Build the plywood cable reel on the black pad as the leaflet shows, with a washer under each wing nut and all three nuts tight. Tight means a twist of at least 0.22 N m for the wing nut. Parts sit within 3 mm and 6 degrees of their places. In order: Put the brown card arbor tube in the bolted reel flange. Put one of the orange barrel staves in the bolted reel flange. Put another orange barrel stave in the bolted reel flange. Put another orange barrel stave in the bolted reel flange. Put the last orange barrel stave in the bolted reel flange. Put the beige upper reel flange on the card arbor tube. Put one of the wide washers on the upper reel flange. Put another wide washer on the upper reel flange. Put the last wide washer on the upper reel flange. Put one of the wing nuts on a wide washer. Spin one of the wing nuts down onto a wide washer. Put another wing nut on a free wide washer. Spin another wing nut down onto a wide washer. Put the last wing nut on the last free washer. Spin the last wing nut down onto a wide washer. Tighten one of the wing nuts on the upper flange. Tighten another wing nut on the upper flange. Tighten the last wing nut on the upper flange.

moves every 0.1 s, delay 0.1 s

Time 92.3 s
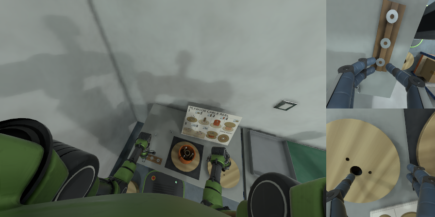C556 R602742286500600500413500549116t500433645i512566646m488566647e548656223 L465748303500600501480501402022t500520645i512481647m488481646e444657246

Lt500541503i500459502m500462503
Lt500546498i500458499m500454498
Lt500533495i500470496
Li500481496m500480496
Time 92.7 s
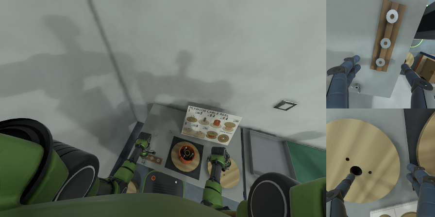C556 R602742286500600500413500549116t500433645i512566646m488566647e548656223 L465748303500600501480501402108t500564649i512439650m488439650e444657246

hold
hold
R499505499 Lt500496500i500503499m500503499
R498511498 Lt500488500i500511500m500512499
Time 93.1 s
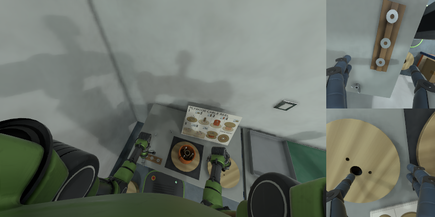C556 R602742286500600500413500549116t500433645i512566646m488566647e548656223 L465748303500600501480501402126t500574645i512427647m488426647e444657246

R498515498 Lt500488500i500511500
R499516499 Lt500489499i500511499m500510499
R500515500 Lt500489500i500511500m500511500
R500513500 Lt500488500i500511500m500512500
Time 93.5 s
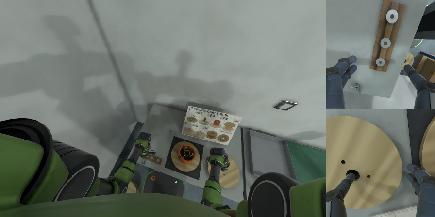C556 R602746285500600500413500548116t500433645i512566646m488566647e548656224 L465748303500600501480501402103t500560645i512441647m488440646e444657246

R500509499 Lt500488500i500512500m500512500
Lt500489498i500511499m500512498
R499502499 Lt500488493i500511494m500512493
Lt500487487i500512488m500513488
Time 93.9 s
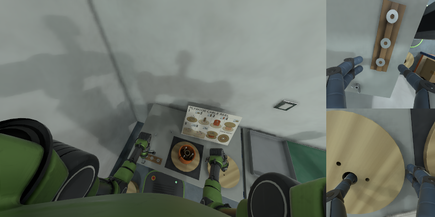C556 R602749285500600500413500549116t500433645i512566646m488566647e549656226 L465748303500600501480501402074t500546645i512454646m488455646e444657246

Lt500488486i500513485m500512486
Lt500489490i500511489m500511490
Lt500489495i500511494m500510495
Lt500501500i500499500m500499500
